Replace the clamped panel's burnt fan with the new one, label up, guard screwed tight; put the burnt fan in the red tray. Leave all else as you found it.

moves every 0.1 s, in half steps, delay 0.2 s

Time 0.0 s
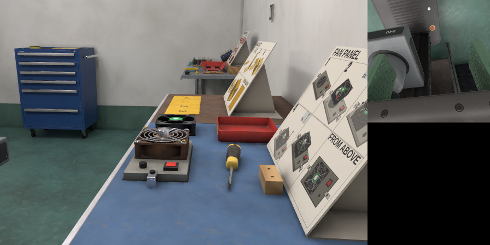C515 R373526403501600500493500400094e319459467

hold
B503500500
B512500500
B523500500
B534500499
B544500499
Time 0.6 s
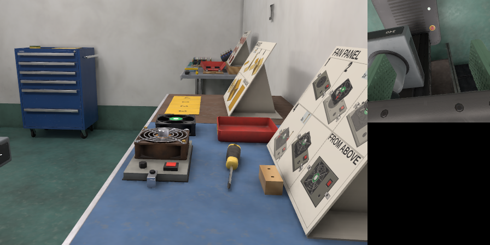C515 R376525403501600500493500400094e321459467

B553500499
B559500499
B564500499
B566500499
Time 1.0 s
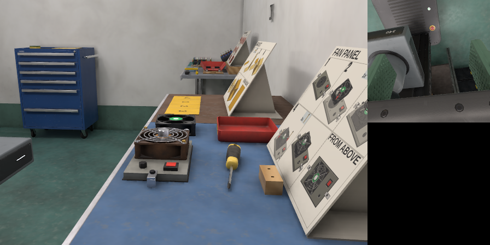C515 R396526401501600500493500400094e339459466

B566500499
B565500499
B559500499
B553500499
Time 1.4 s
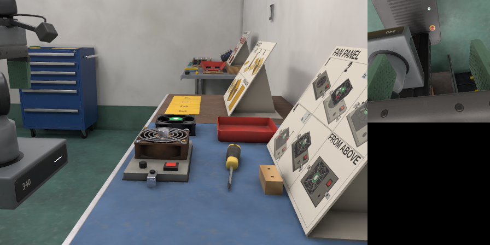C515 R424526399501600500493500400094e367459464

B545500500
B536500500
B524500500
B512500500
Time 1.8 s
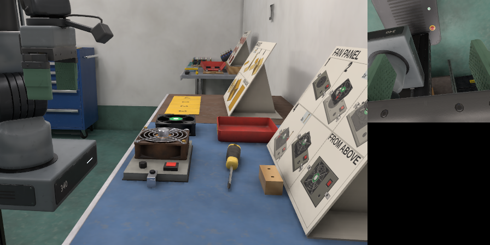C515 R446526397500600500492500400094e390459462

hold
hold
hold
hold
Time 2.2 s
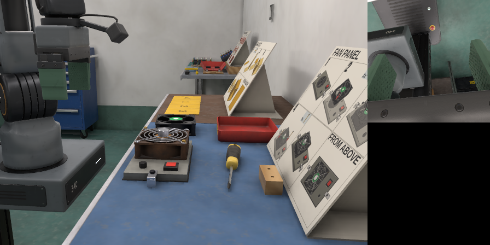C515 R450526397501600500492500400094e397459461

R505502507500494500500
R511506513500486500500
R518508519500476500500
R522510524500470500500
R525510527500468500500
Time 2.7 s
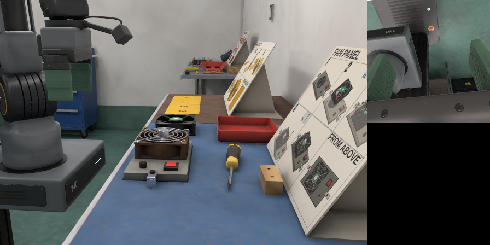C515 R452526399501600500499500400094e396459461

R526508524500468500500
R527508526500466500500
R527510526500466500500
R525510527502468499500
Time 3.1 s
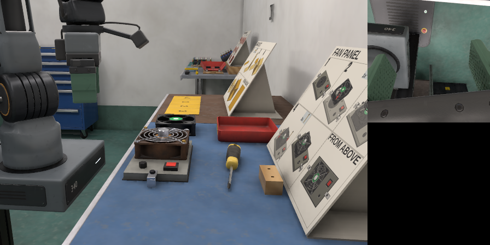C515 R457528404500600500524500403094e396459460

R523510527502468499500
R523510526500468500500
R525510525500468500500
R525512525500468500500
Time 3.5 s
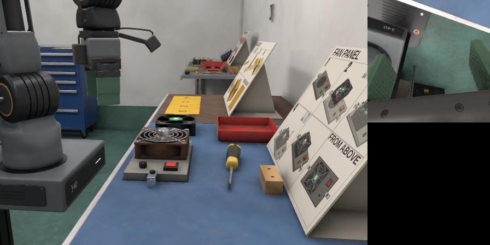C515 R463531410500600500547500412094e396459458

R525510527500468500500
R527510526502468499500
R527510526502466499500
R527510526499468498500
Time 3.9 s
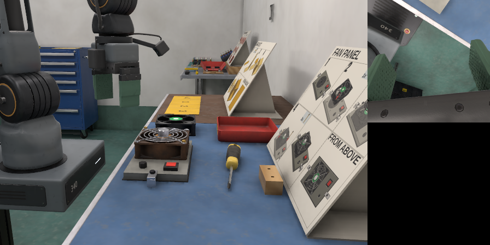C515 R468533416500600500567500425094e397459455

R525510527499468498500
R525510525500468500500
R525510525500468500500
R521510522502474499500
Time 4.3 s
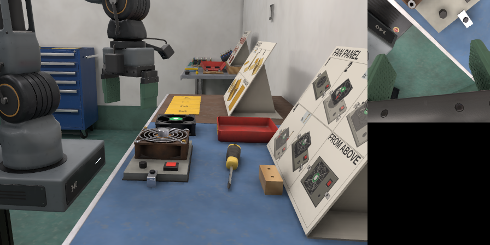C515 R474535422500600500583500444094e399458453

R513506517502482499500
R507502508500490500500
hold
hold
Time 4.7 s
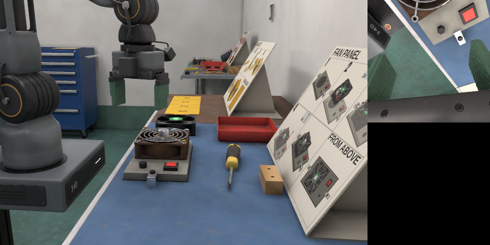C515 R478537426500600500591500459094e402458451

hold
R518504502500498500486
R540510504500496500500
R563516508500492500500
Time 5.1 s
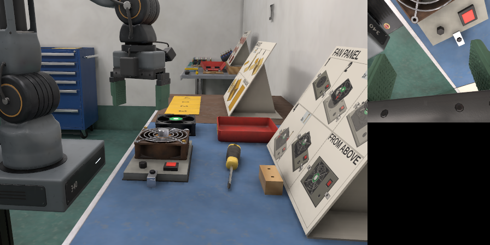C515 R478537426500600500592500460094e402458451

R577518511500488500500
R585520510502488499500
R588520507502488499500
R589520509499488498500
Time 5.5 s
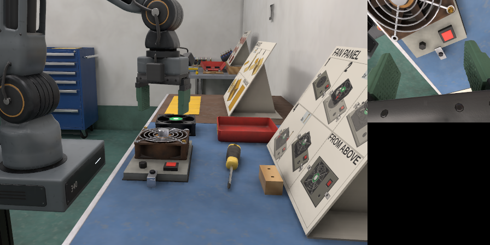C515 R492540428499600500594501466080e414458448

R592522510499488498500
R590522511499488498500
R585522510499488498500
R567518508502490499500
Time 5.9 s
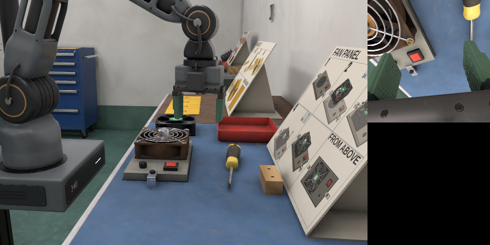C515 R512545430499600500597501475080e432462445

R545512506502494499500
R522504502
R507500502499498498500
hold
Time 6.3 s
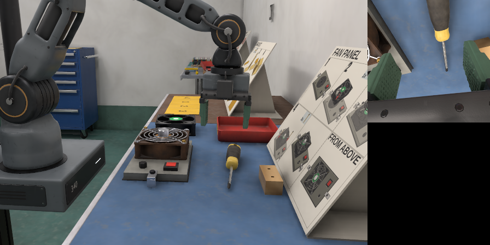C515 R524548432499600501598501481080e445468444

R500500500
R503502501500500500476
R505508507
R508518514
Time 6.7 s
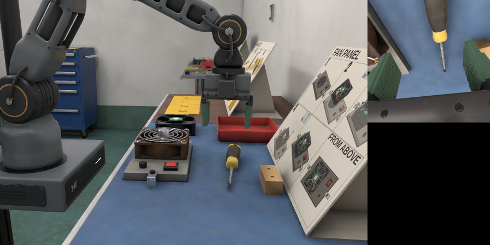C515 R525548432500600501598500481080e446469444

R513532523
R518542530
R520546531
R515548528
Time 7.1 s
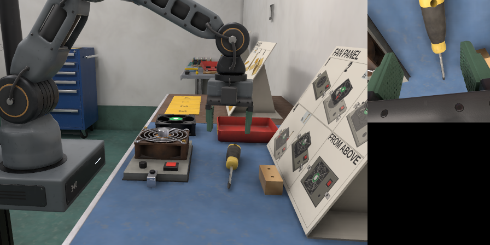C515 R527553435500600500598500481069e449470444

R511550524
R509550518
R508542514
R505532509
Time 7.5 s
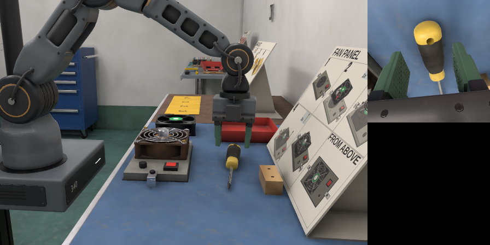C515 R530564441500600500598500481056e454474446

R504516505
hold
hold
hold
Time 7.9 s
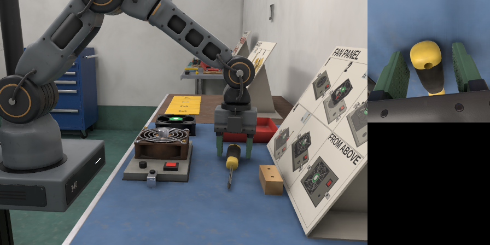C515 R531570443500600500598500481056e458477447

R500500500500500500494
R498502501
R498504501
R501506502
R501506502
R500506500
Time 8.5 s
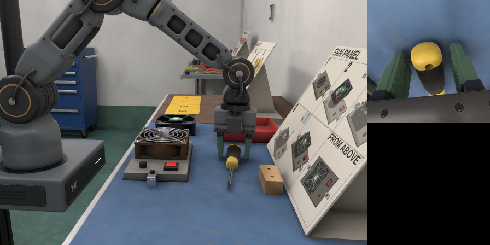C515 R531570443500600500598500481050e458477447

R499506498
hold
R500504500
hold
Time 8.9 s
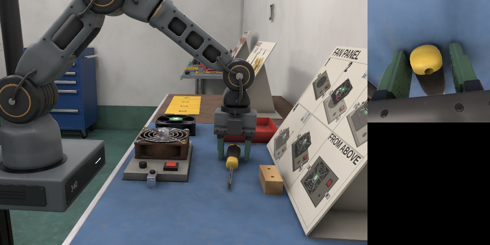C515 R531571443500600500598500481050e459478447

hold
hold
R500498500500500500497
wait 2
R502500499500500500497
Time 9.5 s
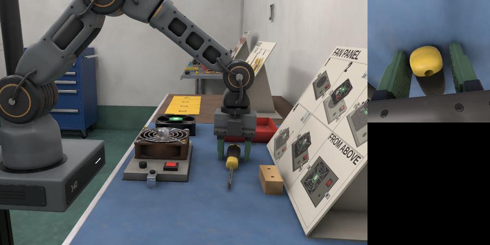C515 R531572443500600500598500481050e459478447

hold
R500500500500500500497
hold
R500500500500500500497
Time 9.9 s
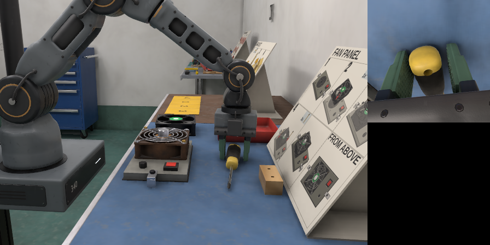C515 R531572443500600500598500481044e459478447

hold
R500500500500500500497
hold
R500500500500500500497
